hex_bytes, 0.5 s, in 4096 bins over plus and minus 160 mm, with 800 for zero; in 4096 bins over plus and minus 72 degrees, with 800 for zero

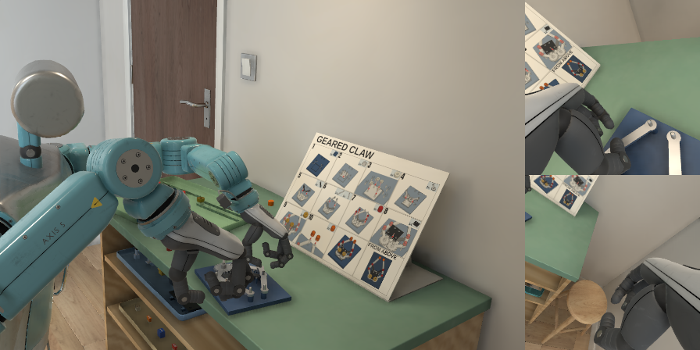R -49 367 597, 0 100 0, 96 0 27, 8, tips 18 30 107, 18 63 108, 6 43 74. L 30 520 996, -8 98 -20, -100 -9 -4, 8, tips 17 -30 107, 18 -63 108, 7 -43 71. Base. Camera 574, 1 30 95, 100 -5 0

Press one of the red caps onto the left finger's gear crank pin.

800800800800800800EAF80080080080080080080080080083081770D800800800EA8800800800800800800800801812800800800
